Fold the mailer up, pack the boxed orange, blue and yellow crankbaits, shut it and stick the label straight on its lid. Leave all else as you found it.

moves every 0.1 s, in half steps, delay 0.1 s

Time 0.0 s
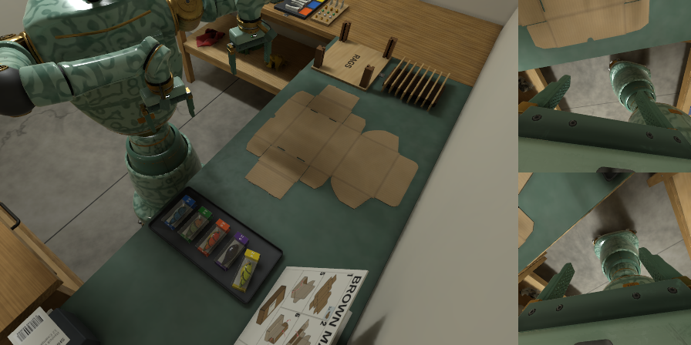C556 R438667402501600500414501449110e380602358 L494655451501600500414500448110e513625516

hold
B502503504
B506511515
R503500501 L503500501 B511523529
B516533542
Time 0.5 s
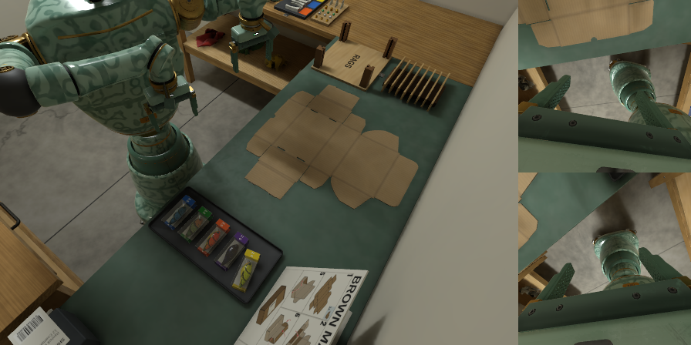C556 R445667404501600500417501445110e390602359 L499655456501600500417501445110e516625522

B520541552
B522546558
B522549562
B521547560
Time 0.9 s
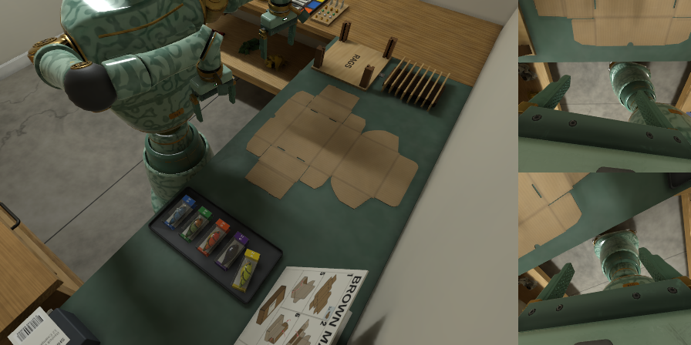C556 R477667419501600500427501432110e430602365 L521655479500600500427500431110e526625547

B520543554
B517535545
B513527534
B508516521
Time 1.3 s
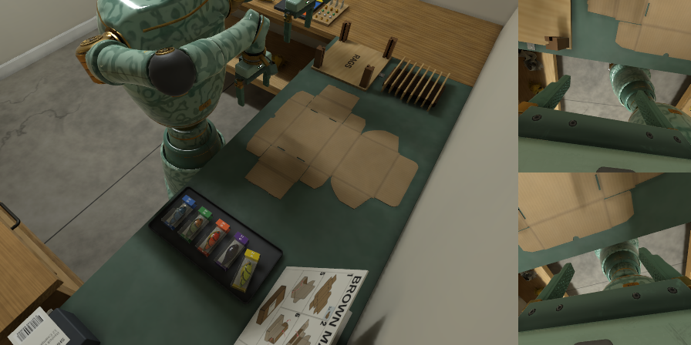C556 R500667436500600500437500422110e461602375 L536656502500600500437500422110e531625569

hold
hold
hold
hold
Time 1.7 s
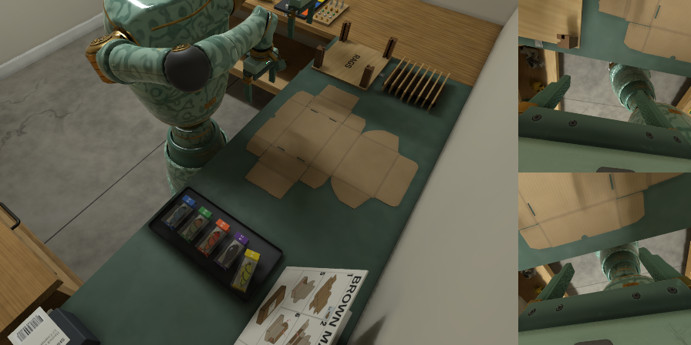C556 R501667437501600500438501421110e464602377 L536655503501600500439501421110e531625571

hold
hold
hold
hold
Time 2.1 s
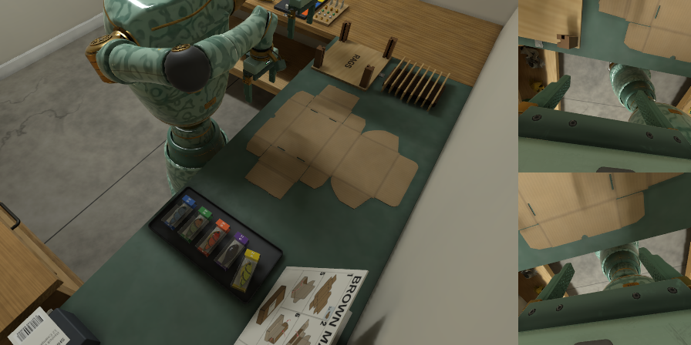C556 R502667437501600500438501421110e464602377 L537655504500600500439500421110e531625571

hold
R498502501500492500460 L504506478497500504460e522514477
R497504499500484500460 L509510453496498505460e541524457
R499506498500482500460 L513510442494498505460e543526449
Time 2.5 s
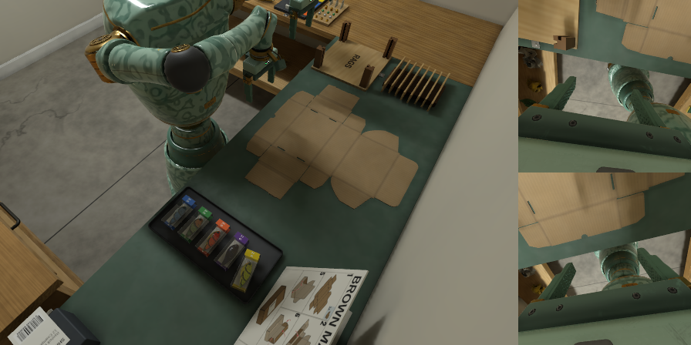C556 R502668437501600500443500418074e464603376 L538657499498600499439498421070e536628567

R497506499500480500460 L513514437492498506460e539526449
R496506502500472500460 L515522420491498509460e542522438
R496508500500466500463 L519528405489498510463e543522426
R497510499500464500500 L521532397489498510500
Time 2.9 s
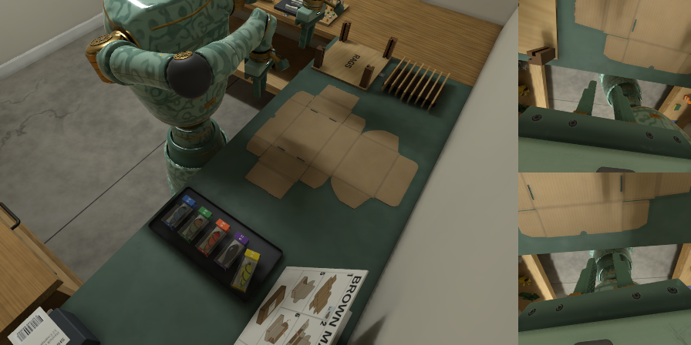C556 R501669437501600500460500408000e465606375 L541661482492599493441490420000e545633553

R497510499500464500500 L522534394488498511500
R496510500500464500500 L523534396488498511500
R496510500500464500500 L523534396487498509500
R496508500500464500500 L522534394487498509500
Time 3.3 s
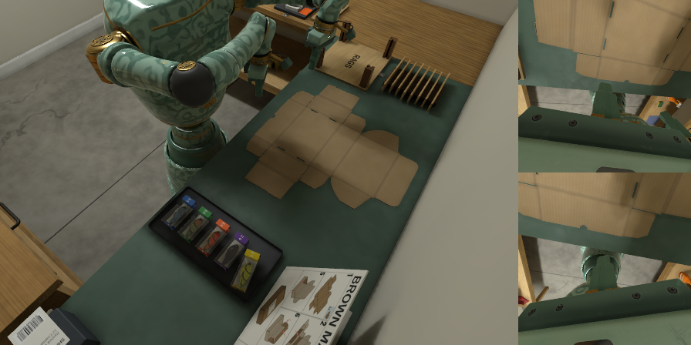C556 R501672437500600500487500401000e465611374 L546669460484598486443479421000e551643535

R496508500500464500500 L522534394487498509500e504554411
R496510500500466500500 L523534396488496511500e495554411
R497510499500466500500 L524536398488496511500e488550412
R497508499500464500500 L521542401487496509500
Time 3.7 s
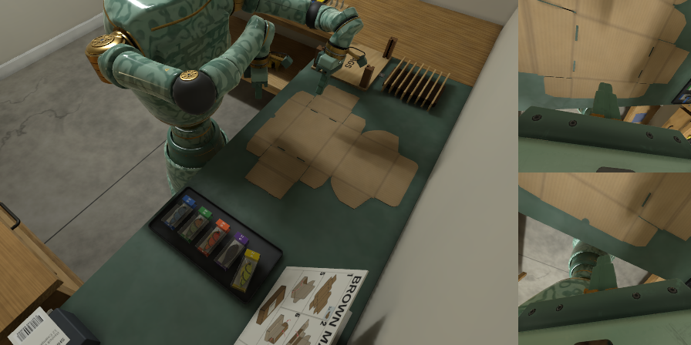C556 R500674437500600500513500401000e466616373 L551677437476595478446468422000e551653515

R496510502500464500500 L516544418488498508500
R496510502500464500500e501528497 L509526455493498504500
R496508500500464500500e501530497 L503508489
R494508501500464500500 L501500502
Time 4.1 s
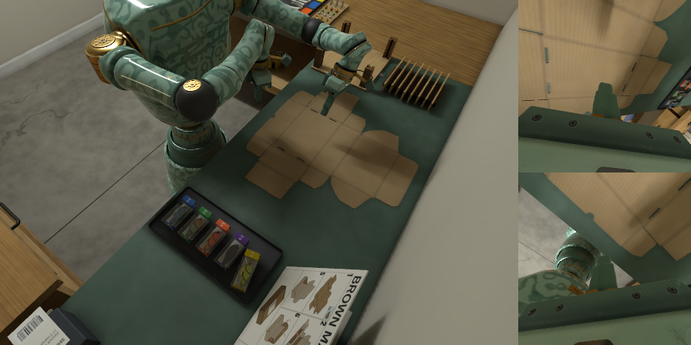C556 R500676437500600500540500408000e466622373 L553683426473593474449463423000e548658506

R496510500500466500500
R497510499500466500500
R497512499500464500500
R496512502500464500500
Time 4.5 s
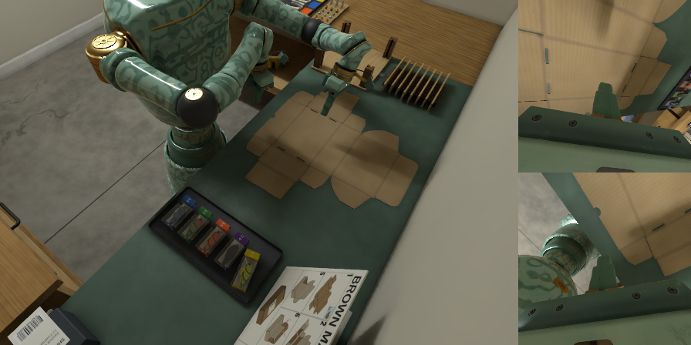C556 R499679437500600500563500422000e466627372 L554683426473592473449463423000e548658506

R496514500500464500500
R497520499500466500500e498536501
R497522499500470500500e499538503
R496512502
